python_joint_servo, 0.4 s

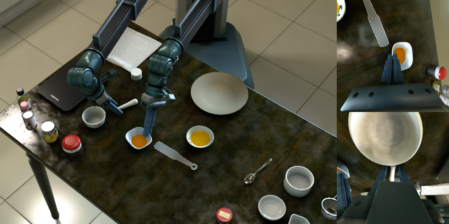R joints 27 217 232 19 -110 44, 770 -455 766, -16 43 -89, -93 -38 -1, 34. L joints -33 227 237 -5 -56 -110, 902 -353 782, 51 -24 -83, 44 -75 49, 2. Torso joints 491. Camera 1956 -384 2186, -63 6 -78, 10 100 0
right.servo_j([0.471, 0.217, 0.232, 0.331, -1.916, 0.770])
right.gripper.move(0.034)
left.servo_j([-0.569, 0.227, 0.237, -0.093, -0.976, -1.924])
left.gripper.move(0.002)
torso.move(0.491)

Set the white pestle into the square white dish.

right.servo_j([0.470, 0.218, 0.233, 0.326, -1.921, 0.772])
right.gripper.move(0.000)
left.gripper.move(0.000)
